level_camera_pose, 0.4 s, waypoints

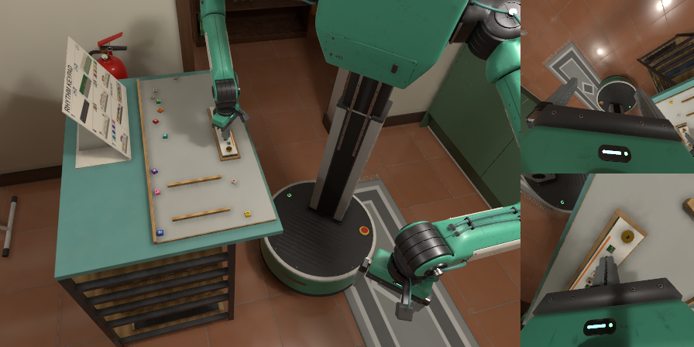R -62 1002 987, 2 100 1, -49 1 -87, 2. L 312 760 296, 1 100 0, -87 1 48, 110. Base. Camera 1063, 5 78 63, 100 -6 0
R484750497502600501451501413002 L578690324501600500413501548110 B500500500

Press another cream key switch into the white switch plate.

R485752497502600501451501413000 L578690324500600500413500548110
